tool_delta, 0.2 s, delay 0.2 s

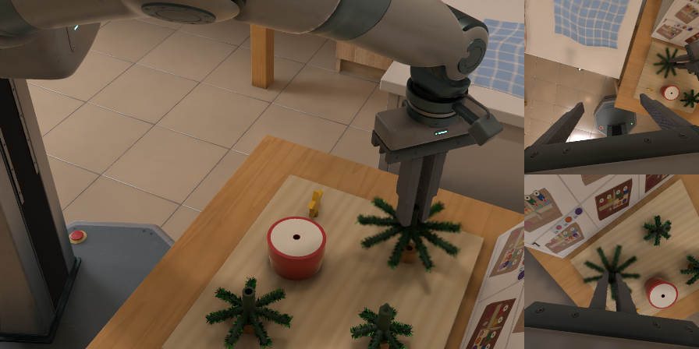R 200 627 646, 0 100 0, -95 0 -33, 15. L 159 396 934, 0 100 0, -6 0 -100, 128. Base. Camera 726, 0 65 76, 100 0 0

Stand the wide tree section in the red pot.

R476582469500500500485 L499500500500500500500 B500500500
